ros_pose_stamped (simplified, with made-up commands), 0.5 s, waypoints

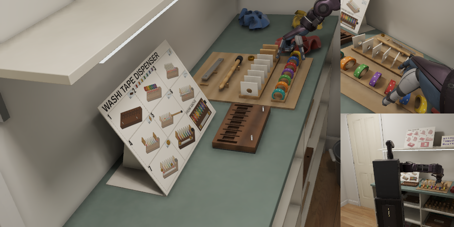R 319 -468 77, 9 30 -95, 95 -30 0, 55, tips 13 -7 104, 13 85 105, 5 36 62, -8 34 56, -18 33 50. Base. Camera 488 992 785, 18 -83 -53, -98 -12 -14
pose: {position: {x: 0.3188, y: -0.4679, z: 0.0767}, orientation: {x: -0.796, y: -0.584, z: -0.129, w: 0.095}}
gripper: {position: 0.0551}
thumb: {thumb_x: 0.0126, thumb_y: -0.0069, thumb_z: 0.1044}
index: {index_x: 0.0129, index_y: 0.0852, index_z: 0.1051}
middle: {middle_x: 0.0051, middle_y: 0.0363, middle_z: 0.0625}
ring: {ring_x: -0.0081, ring_y: 0.0336, ring_z: 0.0556}
little: {little_x: -0.0176, little_y: 0.0327, little_z: 0.0497}
base: {forward: 0.0000, left: 0.0000, turn_left: 0.000}

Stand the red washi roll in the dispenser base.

pose: {position: {x: 0.3185, y: -0.4689, z: 0.0556}, orientation: {x: -0.796, y: -0.583, z: -0.129, w: 0.095}}
gripper: {position: 0.0363}
thumb: {thumb_x: 0.0126, thumb_y: 0.0051, thumb_z: 0.1044}
index: {index_x: 0.0129, index_y: 0.0720, index_z: 0.1059}
middle: {middle_x: 0.0051, middle_y: 0.0363, middle_z: 0.0627}
ring: {ring_x: -0.0082, ring_y: 0.0337, ring_z: 0.0556}
little: {little_x: -0.0173, little_y: 0.0327, little_z: 0.0497}
